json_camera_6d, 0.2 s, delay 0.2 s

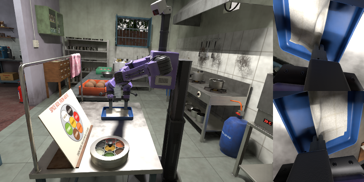R -227 155 1309, 2 100 -3, 13 -3 -99, 3. L -96 158 1326, -6 100 -5, -13 4 99, 2. Base. Camera 573, 6 -96 -28
{"right": {"position": [-0.227, 0.155, 1.309], "rotation": [0.991, -0.018, 0.134, 0.134, -0.033, -0.990], "gripper": 0.003}, "left": {"position": [-0.096, 0.158, 1.326], "rotation": [-0.990, -0.064, -0.129, -0.132, 0.040, 0.990], "gripper": 0.002}, "base": [0.000, 0.000, 0.000]}

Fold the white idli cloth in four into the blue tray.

{"right": {"position": [-0.230, 0.161, 1.323], "rotation": [0.991, -0.013, 0.137, 0.136, -0.050, -0.989], "gripper": 0.004}, "left": {"position": [-0.098, 0.164, 1.341], "rotation": [-0.990, -0.063, -0.127, -0.131, 0.060, 0.990], "gripper": 0.003}, "base": [0.000, 0.000, 0.000]}
